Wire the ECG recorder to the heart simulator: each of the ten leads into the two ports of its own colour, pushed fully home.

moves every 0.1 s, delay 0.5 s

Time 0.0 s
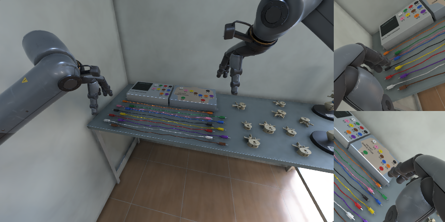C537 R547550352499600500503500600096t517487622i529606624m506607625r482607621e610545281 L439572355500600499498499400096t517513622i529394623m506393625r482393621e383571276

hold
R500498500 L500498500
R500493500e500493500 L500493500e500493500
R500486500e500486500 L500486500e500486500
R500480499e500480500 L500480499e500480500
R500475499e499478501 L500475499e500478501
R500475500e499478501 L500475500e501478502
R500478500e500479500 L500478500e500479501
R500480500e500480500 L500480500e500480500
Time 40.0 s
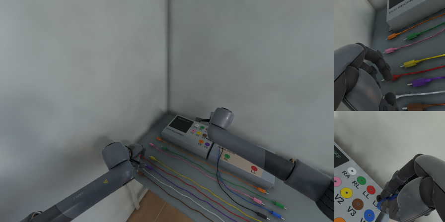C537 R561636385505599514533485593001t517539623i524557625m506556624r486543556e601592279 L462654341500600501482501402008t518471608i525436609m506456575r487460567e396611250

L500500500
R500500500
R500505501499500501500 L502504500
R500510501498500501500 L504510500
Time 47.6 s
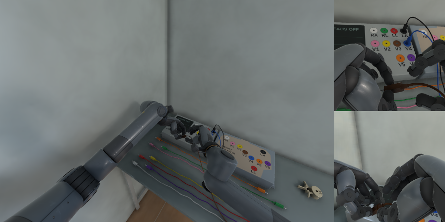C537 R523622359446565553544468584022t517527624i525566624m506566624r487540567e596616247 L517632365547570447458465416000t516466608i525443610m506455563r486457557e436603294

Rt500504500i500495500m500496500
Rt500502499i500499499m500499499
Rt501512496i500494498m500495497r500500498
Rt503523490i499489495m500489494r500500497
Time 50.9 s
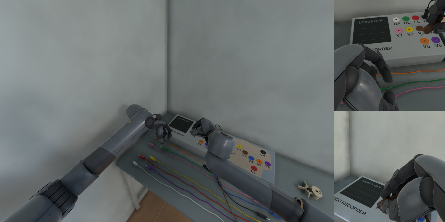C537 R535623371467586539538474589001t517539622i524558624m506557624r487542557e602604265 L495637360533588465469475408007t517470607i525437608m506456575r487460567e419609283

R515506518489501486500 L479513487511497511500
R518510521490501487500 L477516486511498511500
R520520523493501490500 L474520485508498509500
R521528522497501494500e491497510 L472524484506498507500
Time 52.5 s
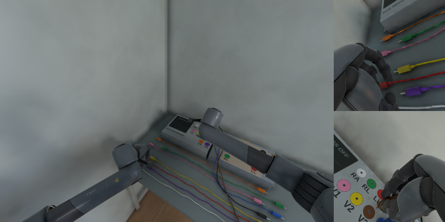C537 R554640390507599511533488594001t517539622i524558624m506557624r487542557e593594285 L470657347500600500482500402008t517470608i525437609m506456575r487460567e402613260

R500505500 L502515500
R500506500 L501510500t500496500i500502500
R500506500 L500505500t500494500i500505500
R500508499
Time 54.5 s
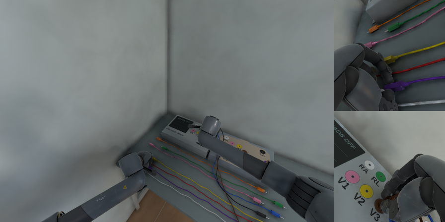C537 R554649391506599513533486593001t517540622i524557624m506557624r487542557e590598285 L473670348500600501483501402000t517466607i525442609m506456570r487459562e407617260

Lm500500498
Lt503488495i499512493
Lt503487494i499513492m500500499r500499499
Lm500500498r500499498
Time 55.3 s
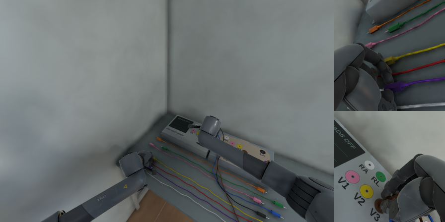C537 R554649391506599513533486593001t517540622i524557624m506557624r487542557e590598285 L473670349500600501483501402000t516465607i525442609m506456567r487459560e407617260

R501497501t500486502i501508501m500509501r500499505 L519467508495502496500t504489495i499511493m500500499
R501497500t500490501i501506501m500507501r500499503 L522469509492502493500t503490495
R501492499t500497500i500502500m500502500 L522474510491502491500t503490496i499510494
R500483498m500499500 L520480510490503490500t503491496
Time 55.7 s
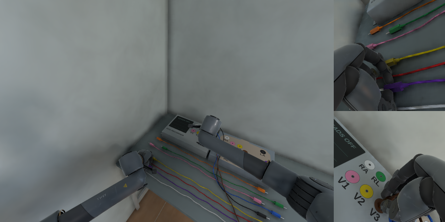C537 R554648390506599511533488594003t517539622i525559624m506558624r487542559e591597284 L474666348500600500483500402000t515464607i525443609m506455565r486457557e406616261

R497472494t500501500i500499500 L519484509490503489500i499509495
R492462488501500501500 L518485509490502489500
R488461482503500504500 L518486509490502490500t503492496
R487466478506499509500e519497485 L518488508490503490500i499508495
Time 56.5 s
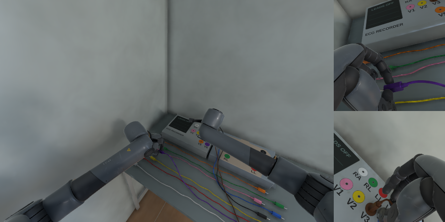C537 R551632385503599513533487593023t517527623i525567625m506566625r487540567e596594282 L492645356525593474474481405000t515465607i525443609m506455564r486457557e415611278

R489489481510498514500 L525487511491502490500
R489490481510498513500 L530487513492502491500
R488492480511498513500 L530488512493502493500
R487493479511498514500 L523491509
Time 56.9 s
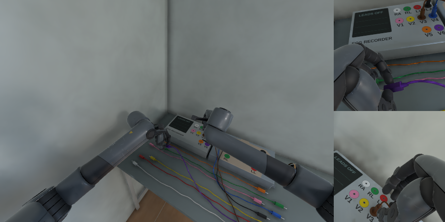C537 R545622376484595527534480592023t517527623i525566625m506566625r487540567e604596272 L501640359537583459466471410000t516465607i525442609m506455564r486457557e422609285

R483494477510498514500e499517470 L514495505499500499500
R478495473510498513500e494520469
R477498475508499511500e489521473 L500499501
R480502484505499507500
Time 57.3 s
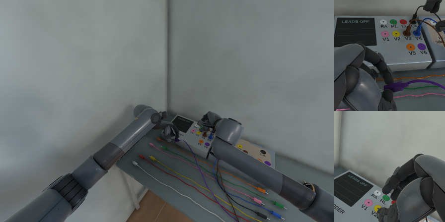C537 R541618369468586539536473590023t517527623i525566625m506566625r487540567e607601260 L512635364545573449460465415000t516465607i525442609m506455564r486457557e433604293

R486505493 L500500500
R494504498 L500501500
R498501500500500500500
hold
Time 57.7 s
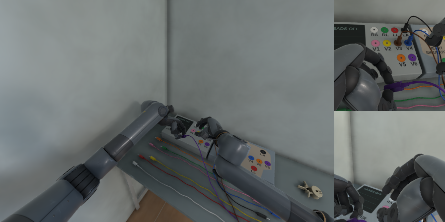C537 R532615359451571550539467586023t517527623i525566625m506566625r487540567e605609247 L517633365546571447459464416000t516465607i525442609m506455564r486457557e436602295

hold
hold
R501500500 L501500500
R502500500 L501499498
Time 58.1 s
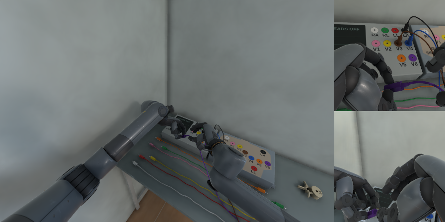C537 R527616356448568552540466585023t517527623i525566625m506566625r487540567e602612246 L517633366547571447459464416000t516465607i525442609m506455564r486457557e436602294

L500498497
hold
hold
hold
hold
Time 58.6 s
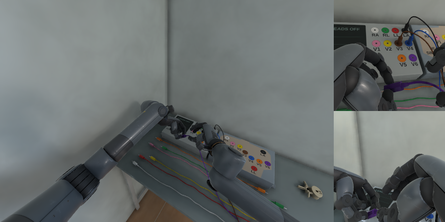C537 R528616356448568552540466585023t517527623i525566625m506566625r487540567e602612246 L518633365547571447459464416000t516465607i525442609m506455564r486457557e436602294

R497506502501500503500
R494513505501500505500
R492517507501499506500
R491517508501499506500
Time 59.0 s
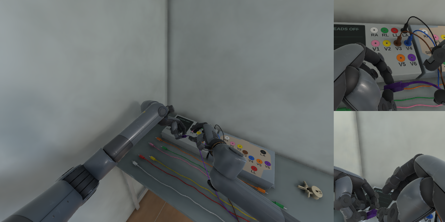C537 R528616356448568552540466585023t517527623i525566625m506566625r487540567e602612246 L517632365547571447459464416000t516465607i525442609m506455564r486457557e436603294

R490516508
R489514508t500502500i500497500m500497500
R491509506t500504500i499495500m500495500e492504505
R495505504t500504500i499494500m500495500e496502504
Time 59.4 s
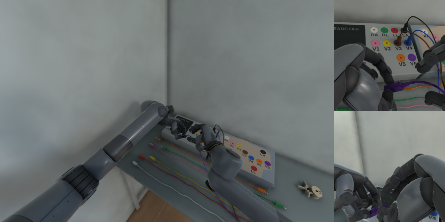C537 R525621359443563552542468585023t517527623i525566625m506566625r487540567e599616244 L517632365547571447459464416000t516465607i525443609m506455564r486457557e436603294

Rt500504500i499494500m500495500e499501501
R500501500t500504500i500495500m500495500
Rt500504500m500496500
Rt500504500i500499499m500500499 Lt502493496i500507496
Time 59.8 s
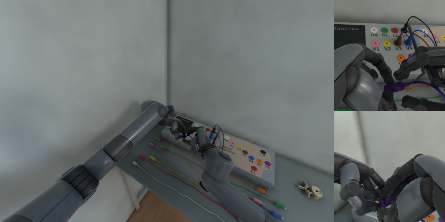C537 R521626362441562552543469585017t517529623i525563625m506563625r487540567e593619245 L517632365547571447459464416000t516465608i525443609m506455564r486457557e436603294

Rt500505499i500495499m500496499
Rt501517494i499489496m500490496r500500498
Rt503528487i499483493m500484492r500500497 Lt502492496
Rt503528487i499483493m500485492 Lt502494497i500506497
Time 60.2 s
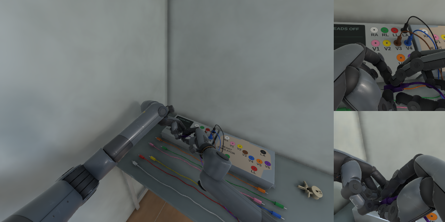C537 R521626362441562552543469585008t517533623i525558625m506559625r487540567e593619246 L517632365547571447459464416000t516465608i525443609m506455564r486457557e436603294

R501499499t503524489i499485494m500487493r500500497 L500499499t501498499i500502499
Rt504527488i499484494m500486493r500500497 L500498499t500501500i500499500
R501499499t504529486i499482493m500484492r500500497 Lt500502500
R501499499t504531485i498482492r500500497 Lt500502500i500498500
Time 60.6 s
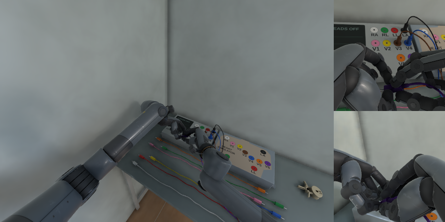C537 R521626362441562552543469585003t517537623i524556624m506556624r487540565e593619246 L517632365547571447459464416000t515465607i525443609m506455564r486457557e436603294

Ri498481492m500483492 Lt500503500i500497500
Rm500483491r500501497 L498499502t500506500i500494500m500501502r500501502
Rt505532485 L495497505t501505500m500500506r500501505
L492496508m500500506r500501505
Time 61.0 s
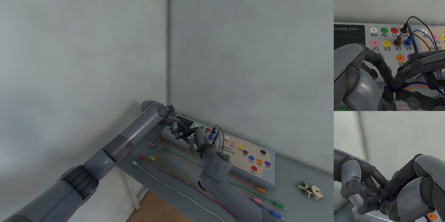C537 R521626362441562552543469585002t517537623i524555625m506556624r487540561e593619246 L517632365547571447459464416001t515466607i525441610m506455564r486457557e436603294

Rt505533484i498481491m500483490r500501499 L490495509t501501500i500499499m500500506r500501505
L491495509m500500505r500501505
L494497505m500501504r500501504
hold
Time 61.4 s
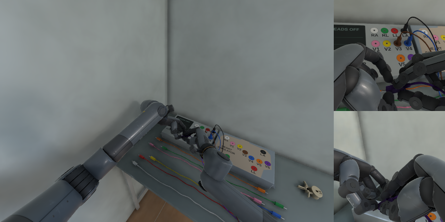C537 R521626362441562552543469585002t517537623i524555625m506555625r487541558e593619246 L516631366547571447459464416009t516471607i525436610m506456566r487458559e436602295

Lm500500502
Lt501500500
R502499500 L499500501
R509496500499500498500 L493504506501500501500t501496499i500503499m500500499
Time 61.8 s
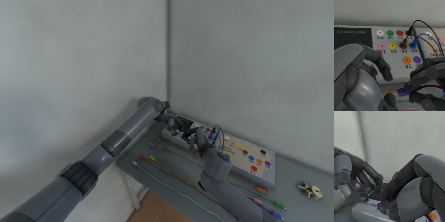C537 R521626362441562552543469585002t517537623i524555625m506556625r487542557e593619246 L513630369547571447459464416010t517472607i526435609m506456573r487459566e435600296

R517492500497501495500 L486507512503499502500t500499500i500501500m500501500
R521492503494501491500 L481510516506498506500t500496499i499504499m500500499r500500499
R521494507491501488500e524473523 L479511517509498509500t500501501i500500501m500500501r500500501
R519496508490502486500 L480511515511498511500i500499501r500500501
R516497507490502485500 L483510513511497511500
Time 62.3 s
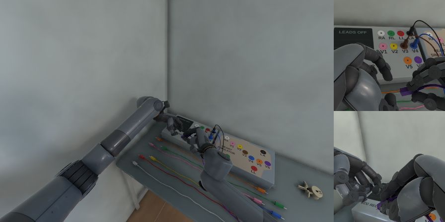C537 R524625362443564552542469585002t517537623i524555625m506556625r487542557e594618246 L511631371546572448459465416008t518470607i525437608m506456575r487460566e435600297

R514498507490501485500 L486508511511497511500
R513499507490501486500 L487508510511497511500
R513500507490502486500 L488508510511497511500
R513501507490502486500 L487509510511498511500
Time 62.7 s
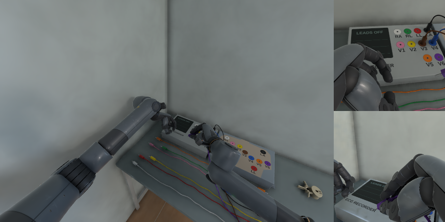C537 R532623364454577545539472588002t517537623i524555625m506556625r487542557e603609253 L503635377538582458465471411007t518470608i525437609m506456575r487460567e432599297

R513502508490502486500e498484523 L487510510511498511500
R514503508490502486500 L486511511511497510500
R515506509490501485500 L485512512511497510500
R516510510490501486500 L483515513510497511500
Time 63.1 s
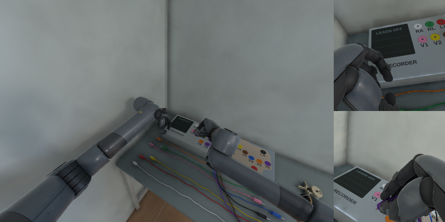C537 R539624367476592532535478591002t517537623i524555625m506556625r487542557e605601263 L496640383524594476474482405008t518471608i525437609m506456575r487460567e430599296

R519519511492501489500 L481520516509498509500
R521528511495501493500 L480525517507499507500
R515529507497501496500 L484524513504499504500
R507522503 L491518507
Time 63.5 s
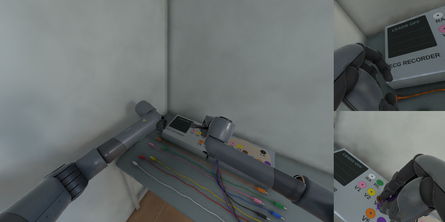C537 R545626369494598519533484593002t517537623i524555625m506556625r487542557e604596272 L490644388511599490479492403008t518471608i525437609m506456575r487460567e428600294

R502512500 L497509502
R500504500 L499503500
hold
hold
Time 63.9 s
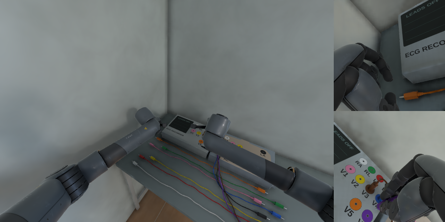C538 R553636373506599510533488594002t517537623i524555625m506556625r487542557e601595275 L481654395500600500482500402008t518471608i525437609m506456575r487460567e430601294

R500504500500500501500 L502505500
R500509500 L503512500
R500511500 L505517499
R500509501e500500501 L505519499
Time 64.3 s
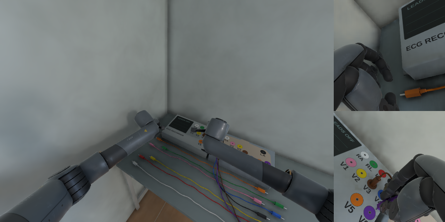C537 R554640374506599510533488594002t517537623i524555625m506556625r487542557e601597275 L481656395500600500482500402008t518471608i525437609m506456575r487460567e430602294

R500507500 L504520499e507502501
R500505500 L503520500
R500505500 L502515500
R500506500 L501509500t500497500i500503500
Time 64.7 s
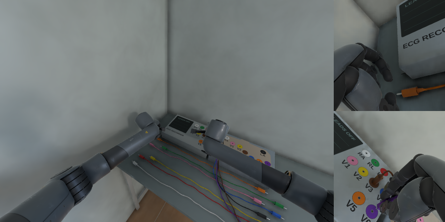C537 R554643374505599510533489594002t517537623i524555625m506556625r487542557e600598274 L482661395500600500482500402008t518471608i525437609m506456575r487460567e432603294

R500507500 L500504500t500495500i500505500
R500508500 L500502500i500505500
R500510500 Lt500497500i500505500
R500511499 Lt500502499i500501499m500500499
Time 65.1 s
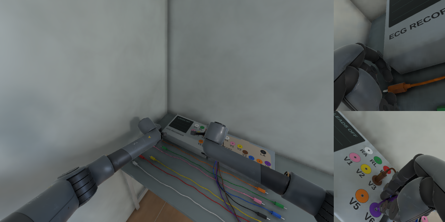C537 R554645374505599510533488594001t517537623i524555625m506555625r487542557e600598274 L483669395500600500482500402008t518471608i525437609m506456575r487460567e436603294

R501514499 Lt500499498i500504498m500500498r500500498
R501516500 Lt501496498i500505498m500500497
R501516500 Li500504499r500500497
R501519500498500501500 Lm500500498
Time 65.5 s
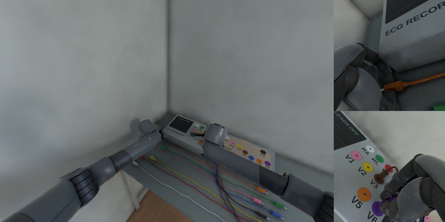C537 R554647374505599511533488594001t517537623i524555625m506555625r487542557e600598275 L483670396500600500482500402002t517467608i525441610m506456575r487460567e437604294

Lt501495499i500505498
Lt500495498i499506497m500500498r500500499
Lt500494498r500500499
Lt501493497i500507496r500500498
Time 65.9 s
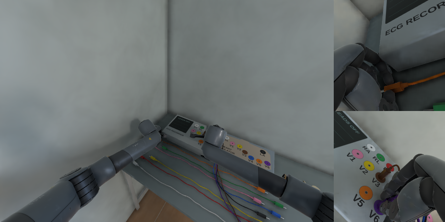C537 R554649375506599512533487593001t516537623i524554625m506555624r487542557e600599275 L483669396500600501482501402001t518467607i525443609m506456572r487459564e437604295

Lt501492497i499508496m500500499
Li499508495m500500498r500499498
L501503504t502491497i500509495m500500498
L501504505t502491496i499510494m500500498r500499498
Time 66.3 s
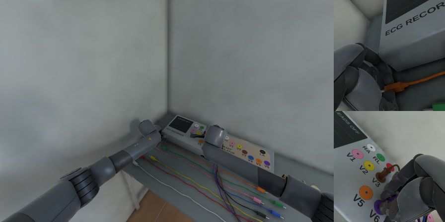C537 R554649375505599512533487593001t516537623i524554625m506555624r487542557e600600275 L483669396500600501482501402000t517467607i525443609m506456570r487459563e437604295

L501504505t502490496m500500498
Lt502490495i499511493m500500497r500499498
L500504503r500499498
Lt502490496i499510494m500499498r500499498
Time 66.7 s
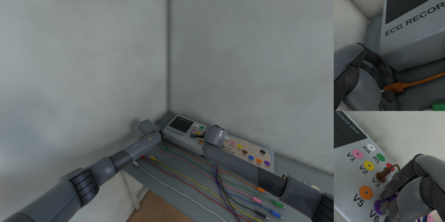C537 R554649375505599512533487593001t516537623i524554625m506555624r487542557e600600275 L483669396500600501482501402000t517466608i525443610m506456569r487459561e437604295

Lt502491496m500499498r500500498
hold
R501515500t505531485i499483492m500484492r500501500 L501500502r500500499
R501506500t503518493i499492496m500493496r500500503 L502490501i499509494
R501500500t501500499i501505499m500505499r500498506 L505478498499500499500
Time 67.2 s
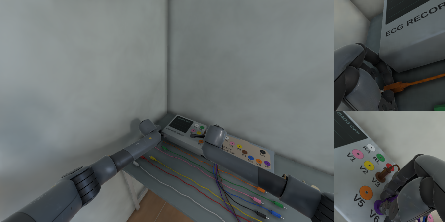C537 R554649375505599512533487593001t516537623i524554625m506555624r487542557e600600275 L483670397500600501482501402000t517466607i525443609m506456565r486457558e438603296

R501499500t500491501i501511500m500510500r500499506 L512468492497501497500
R501498500t500490501i501512500m500511501r500500506 L516463487494502495500
R501497499t500490501m500509501r500499505 L520466484491503491500
R501493498t500496500i500503500m500503500r500499503 L526470482490504488500
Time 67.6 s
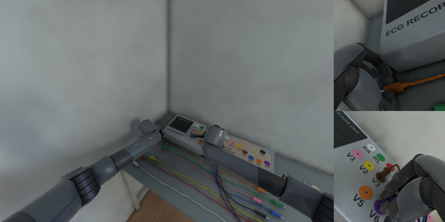C537 R554648375505599511533488594001t517537623i524555625m506556624r486543557e600599275 L483669396500600500482500402000t517466607i525443609m506455564r486457557e436603295

R501483498 L520479484489504489500
R497471497501500501500t500501500i500499500m500499500e506490502 L517483486488504489500
R491461493503500503500m500499500e509488500 L514485487488503488500
R488458489505499506500 L514486486488503488500
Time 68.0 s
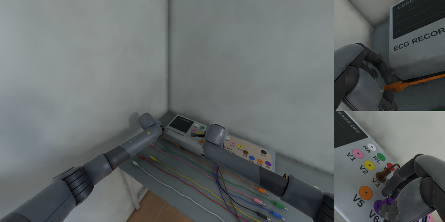C538 R554648373505599510533489594020t517529624i525566624m506566625r487541565e601599273 L489655391506600494481496402000t517466607i525443609m506455564r486457557e432602294

R487465488508498511500 L515486485489503488500
R487475487511498514500 L516487485489503488500
R489481487512498514500 L517489484488503489500
R489484488511498514500 L520488482488503489500
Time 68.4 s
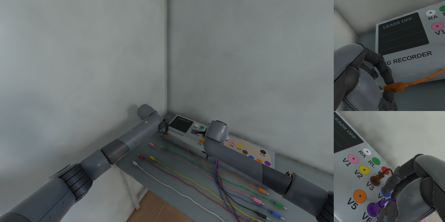C538 R553639372504599511534489593024t517527624i525567624m506567624r487540567e603595273 L497647384522595477474483405000t517466607i525443609m506455564r486457557e432600295

R488487488511498515500 L525486478489503489500e504502500
R486489487512498515500 L525486478492503491500
R486490486512498515500 L521489482495502495500
R483491485512498515500 L514493487497500497500t503491496i499510493
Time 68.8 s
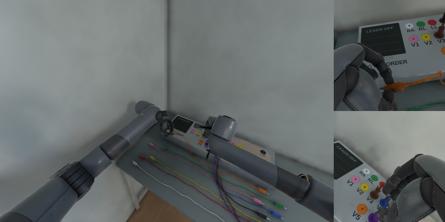C537 R547625368487596524534481592023t517527624i525567624m506567624r487540567e608596266 L504640377537584461466473410000t517466607i525443609m506455564r486457557e434600296

R478492484511498515500e492520475 L507497493
R475495485510498513500e487521479 L501499499
R476501491507499509500e484520487
R481505496504499505500e486515495 Lt502490496i499511493
